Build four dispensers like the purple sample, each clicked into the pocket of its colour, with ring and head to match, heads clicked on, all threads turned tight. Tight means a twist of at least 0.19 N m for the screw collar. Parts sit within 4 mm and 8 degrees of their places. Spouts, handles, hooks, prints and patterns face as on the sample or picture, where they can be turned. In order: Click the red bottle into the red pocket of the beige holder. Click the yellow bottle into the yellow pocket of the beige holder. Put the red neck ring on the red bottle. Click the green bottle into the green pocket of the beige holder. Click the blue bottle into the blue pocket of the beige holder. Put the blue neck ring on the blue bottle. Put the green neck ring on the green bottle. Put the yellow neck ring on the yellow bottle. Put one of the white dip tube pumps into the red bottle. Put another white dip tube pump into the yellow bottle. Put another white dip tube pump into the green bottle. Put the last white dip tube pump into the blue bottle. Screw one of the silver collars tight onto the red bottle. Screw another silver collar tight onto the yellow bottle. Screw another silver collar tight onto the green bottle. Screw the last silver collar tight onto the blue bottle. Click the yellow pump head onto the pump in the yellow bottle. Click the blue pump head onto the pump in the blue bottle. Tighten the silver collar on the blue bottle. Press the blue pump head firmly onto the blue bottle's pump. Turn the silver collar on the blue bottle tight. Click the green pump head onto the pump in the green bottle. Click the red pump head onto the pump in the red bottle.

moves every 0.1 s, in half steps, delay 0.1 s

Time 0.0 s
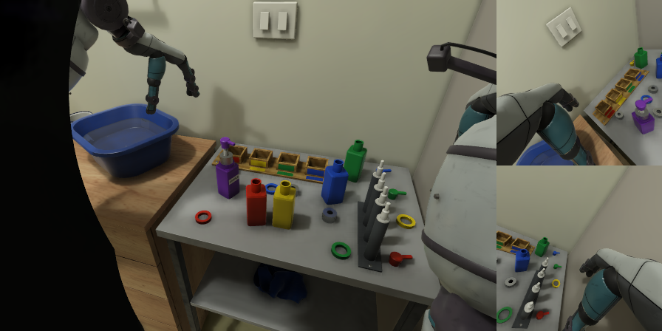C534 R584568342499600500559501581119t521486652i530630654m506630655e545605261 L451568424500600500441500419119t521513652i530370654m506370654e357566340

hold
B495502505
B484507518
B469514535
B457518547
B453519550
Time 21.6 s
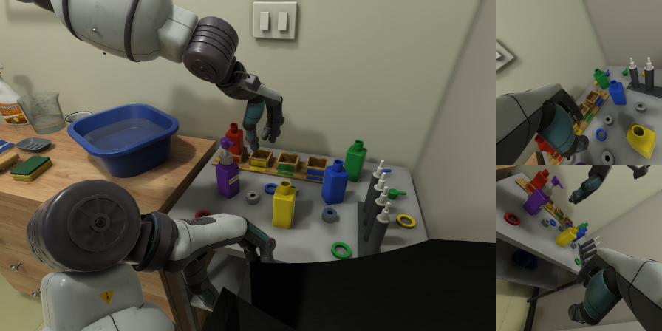C534 R496601312534592483568488573050t522523654i530593655m506593654e486626220 L510586394500600500431500427034t521469653i530415655m506415654e386487382

L542512407
L537518420498504501500
L525522446
L514524469
L505518487499502498500
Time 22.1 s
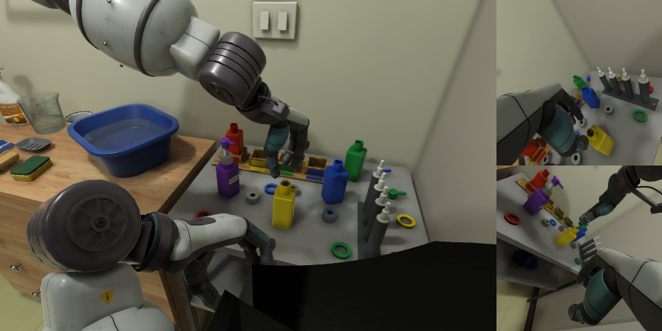C534 R496601312534592483568488573050t522523654i530593655m506593654e486626220 L519589375499600500429500430034t521469653i530415655m506415654e396489384

L501510497
hold
hold
hold
L500508500
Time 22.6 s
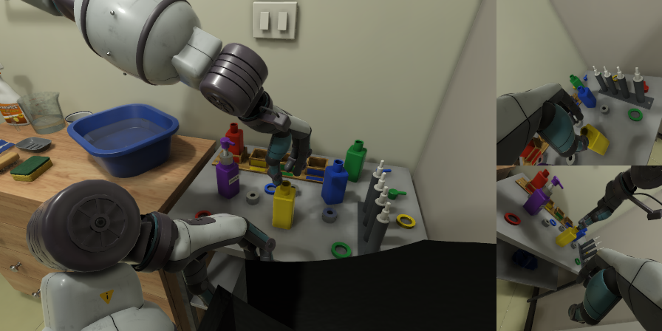C534 R496601312534592483568488573050t522523654i530593655m506593654e486626220 L520592373500600500428500431034t521469653i530415655m506415654e397491385

L500516500
L497520499498500501500
L497520499
L500524500
L500526500
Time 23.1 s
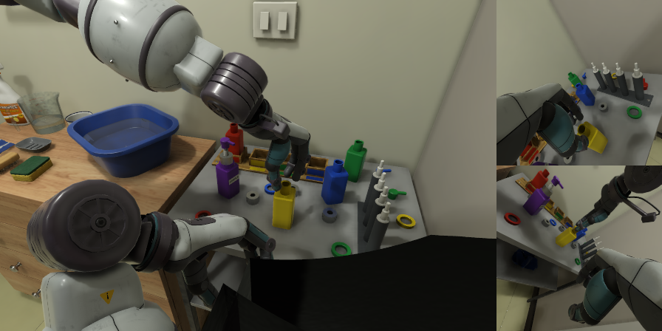C534 R496601312534592483568488573050t522523654i530593655m506593654e486626220 L519597373500600499428499431034t521469653i530415655m506415654e398494385

L500520500
L500512500
L502506499
hold
hold
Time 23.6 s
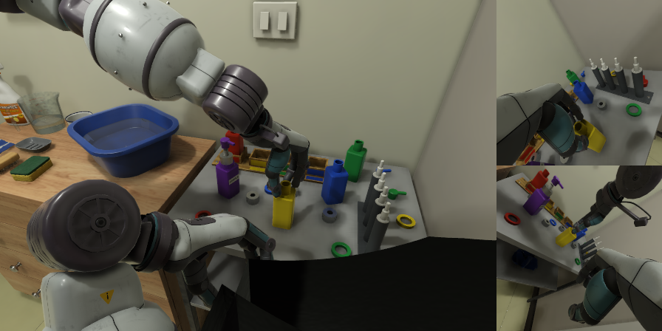C534 R496601312534592483568488573050t522523654i530593655m506593654e486626220 L520600373500600499428499431034t521469653i530415655m506415654e399496385

hold
Lt500497500i500504500m500503500
Lt500496500i500505500m500504500
Lt500496500i500505500m500504500
Lt500496500i500506500m500504500
Lt500496500i500505500m500504500
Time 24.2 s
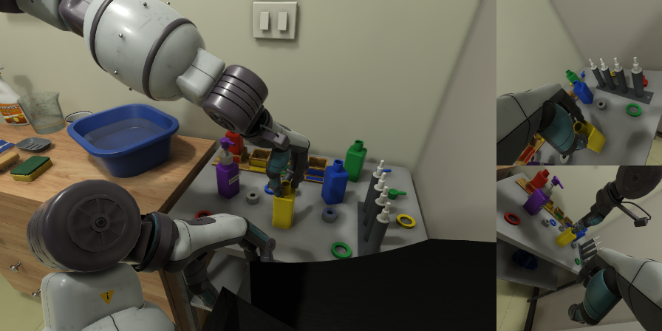C534 R496601312534592483568488573050t522523654i530593655m506593654e486626220 L520600373500600499428499431025t522465653i530421655m506419654e399496385

Li500506500m500504500
Lt500496500i500506500m500504500
Lt500501500i500501499m500504500
Li500500499m500504500
Lm500504500
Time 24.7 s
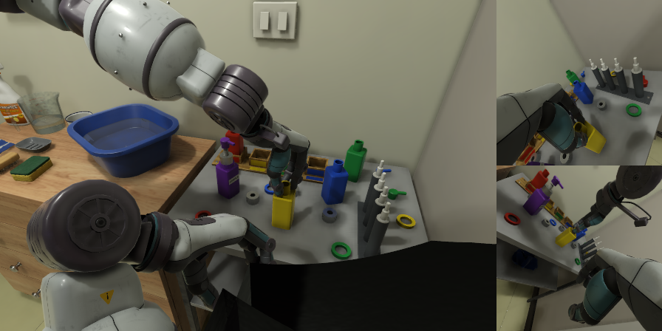C534 R496601312534592483568488573050t522523654i530593655m506593654e486626220 L520600373500600499428499431019t521464653i530424655m506425654e399496385

Lm500504500
Lm500504500
Lm500504500
Lm500505500
Lt500493498i500503499m500501499
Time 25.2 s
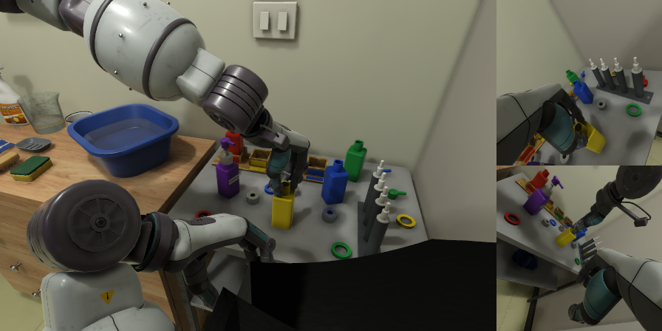C534 R496601312534592483568488573050t522523654i530593655m506593654e486626220 L520600373500600499428499431017t522465653i530424654m506430655e399496385

Lt501489498i500505499m500501499
Lt500491498i500504499m500500499
Lt500491498i500505499m501502499
Lt500491498i499506498m501503498
L498498501t500490498i499507498
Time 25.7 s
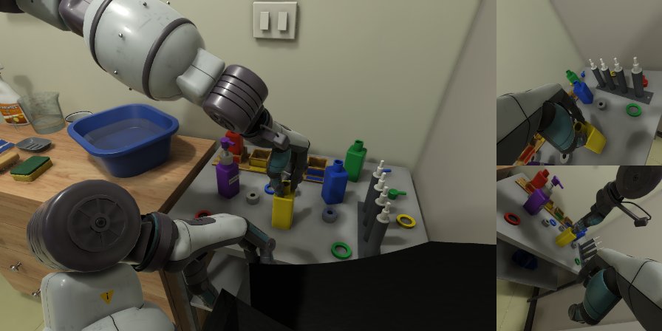C534 R496601312534592483568488573050t522523654i530593655m506593654e486626220 L520600373500600499428499431015t522462653i530425654m506430654e399496385

L498486501t501489497m500504498e493498499
L498472505i500507498
L495454527
L492442553t501489497i500508497m500505498
L485446580t501487497i500509497
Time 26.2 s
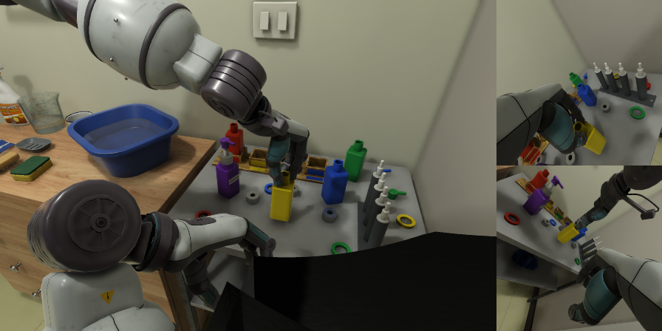C534 R496601312534592483568488573050t522523654i530593655m506593654e486626220 L519591378500600499428499431014t522462653i530425654m506430654e395490384

L482462597t501485496i500510497m500506498
L480474607e467484491
L482478611500502500500i499510497e468492493
L480484611t501485496
L480488611
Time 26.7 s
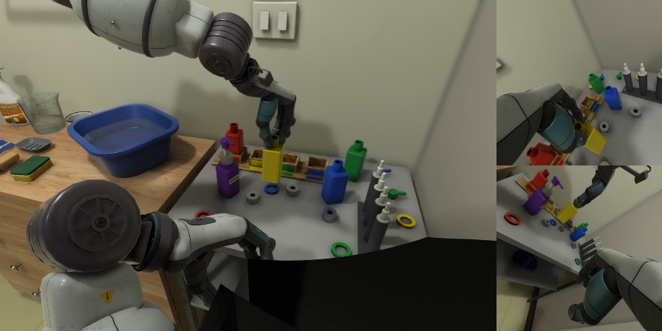C534 R496601312534592483568488573050t522523654i530593655m506593654e486626220 L514584405500600498427499431013t522462653i530425654m505431654e387485382

L481492609
L481498609
L482504602e504510503
L484510587e504520505
L489518561e504522505
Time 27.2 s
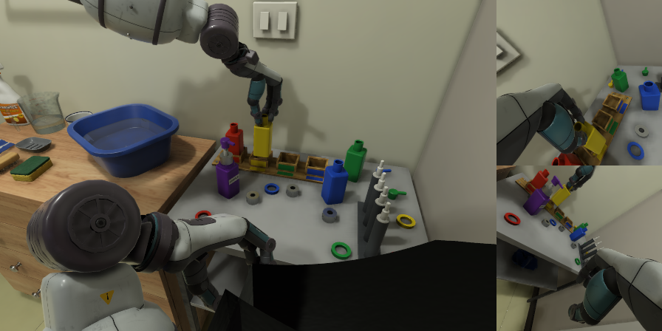C534 R496601312534592483568488573050t522523654i530593655m506593654e486626220 L509584430500600498427499431013t522462653i530425654m505431654e387485382

L494518538502502499500e506516504
L496518515e504512503
L500510504t500490498i500507498m501504499e503502501
L500502500
Lm501504498
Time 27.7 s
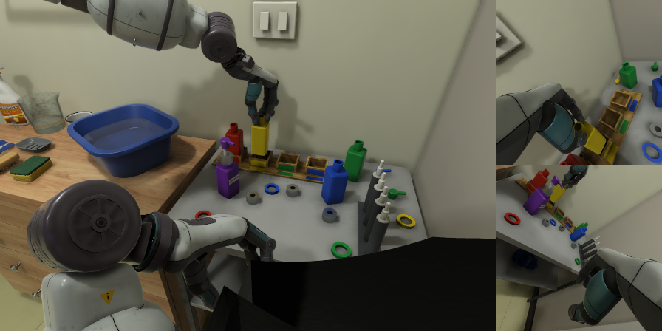C534 R496601312534592483568488573050t522523654i530593655m506593654e486626220 L508587437500600499426499432014t521462653i530425654m505430655e388489383

Lt500489497
hold
hold
L502506499502500499500
L502512499504502498500
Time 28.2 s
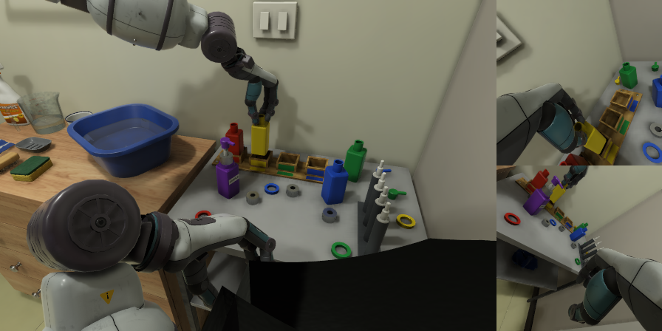C534 R496601312534592483568488573050t522523654i530593655m506593654e486626220 L508588437500600499427500432014t521462653i530425654m506430654e389489383

L500522500
L501526502
L500534500
L500536500
L500528500
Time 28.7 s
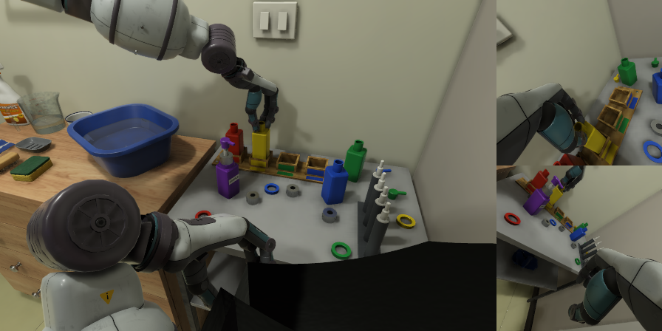C534 R496601312534592483568488573050t522523654i530593655m506593654e486626220 L508595437500600500426501433014t521462653i530425654m506430654e390492384

L501514502
hold
hold
hold
L499504498
L500508500
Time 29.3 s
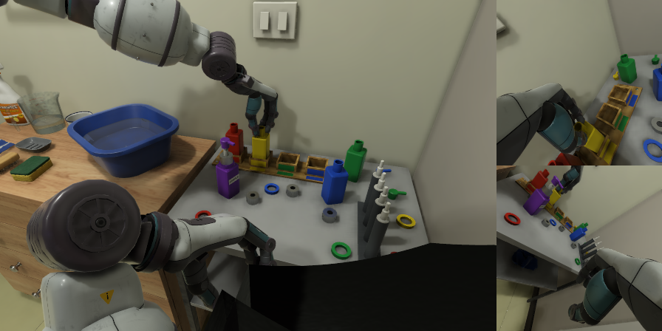C534 R496601312534592483568488573050t522523654i530593655m506593654e486626220 L508597437501600501426501433014t521462653i530425654m506430654e390493384

L500510500
L500500500t501488497i499508498
L499498498i499508497
hold
hold
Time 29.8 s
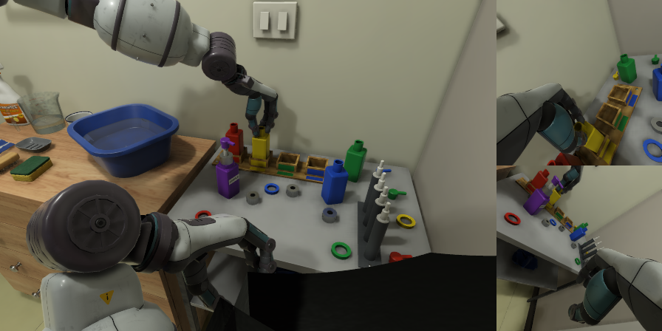C534 R496601312534592483568488573050t522523654i530593655m506593654e486626220 L508597437501600501426501433014t521462653i530425655m506430654e390493384

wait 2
Lt501492498i500505499m500503499
Lt500499500i500501500m500501500
Lt500501500i500499500m500499500
hold
Lt500501500i500499500m500499500
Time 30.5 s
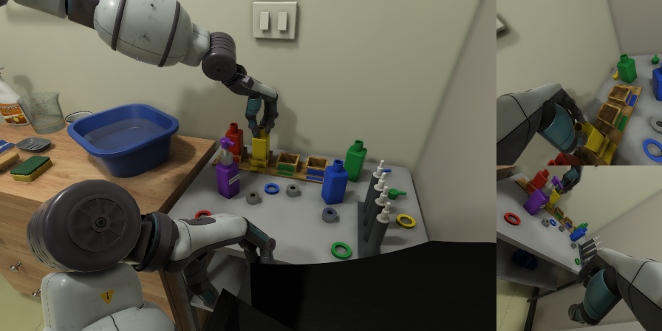C534 R496601312534592483568488573050t522523654i530593655m506593654e486626220 L508597437501600501426501433016t521463654i530424655m506430655e390493384

Li500499500m500499500
Lt500504500i500496500m500495500
Lt500508500i500491500m500487500
Lt500507500i500491500m500486500
Lt500503500i500495500m500490500
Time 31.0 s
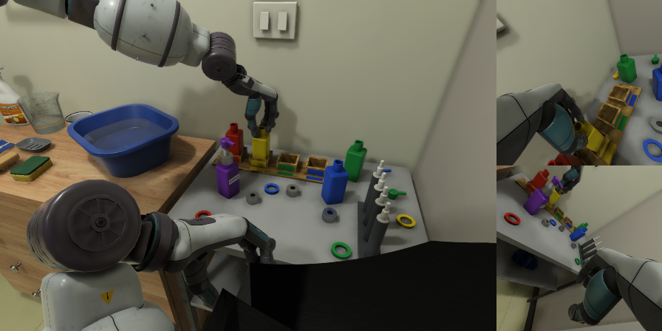C534 R496601312534592483568488573050t522523654i530593655m506593654e486626220 L508597437501600501426501433029t521469654i530418654m506421655e390493384

Lt500499500m500496500
hold
L500492500
L500482500
L500470500
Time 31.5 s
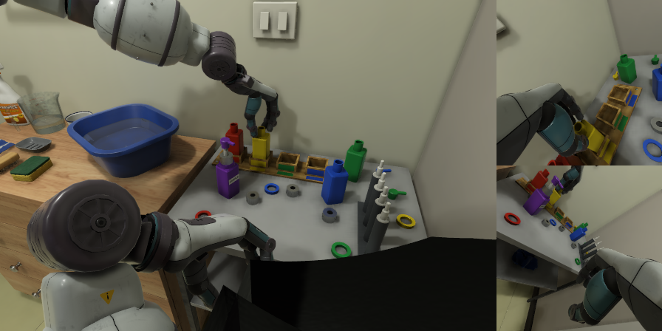C534 R496601312534592483568488573050t522523654i530593655m506593654e486626220 L508596437501600501426501433035t521470654i530415654m506414655e390492384

L500466500
L500468500
L500480500
hold
hold
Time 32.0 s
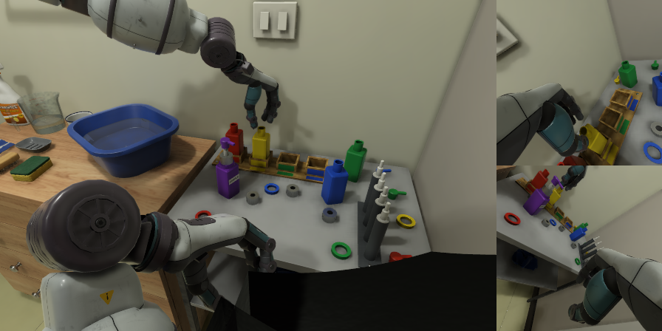C534 R496601312534592483568488573050t522523654i530593655m506593654e486626220 L508589437501600501426501433035t521470654i530415654m506414655e389489383

L500500500
L500498500
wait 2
Lt500501500i500498501m500501499
Lt500510502i498487503m501511493
Lt500526502i496474502m501526473
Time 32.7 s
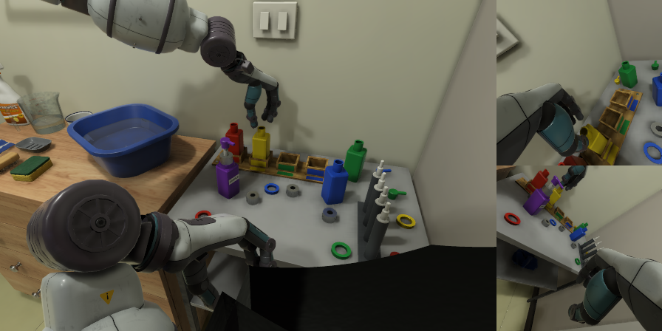C534 R496601312534592483568488573050t522523654i530593655m506593654e486626220 L508589437501600501426501433035t521470654i530414655m506414654e389489383

Lt500536500i493463498m502528454
Lt501534496i494471496m503518453
Li496481496m503506471
Lm500501485
Lt500504499i499497499m500501493
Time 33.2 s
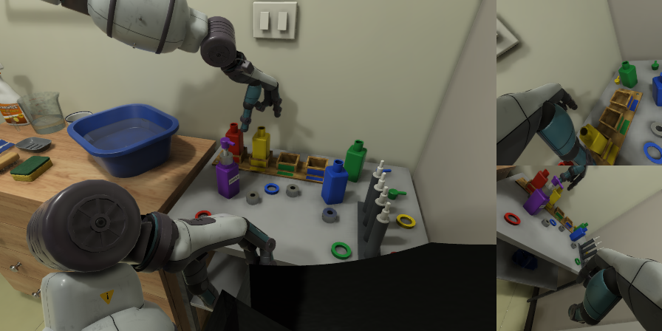C534 R496601312534592483568488573050t522523654i530593655m506593654e486626220 L508589437501600501426501433080t522510653i522373654m508445601e389489383

Lm500501494
hold
Lm500500499
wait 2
L497488495500498500500t500493502i500508502
L490476485t500489502i500511502
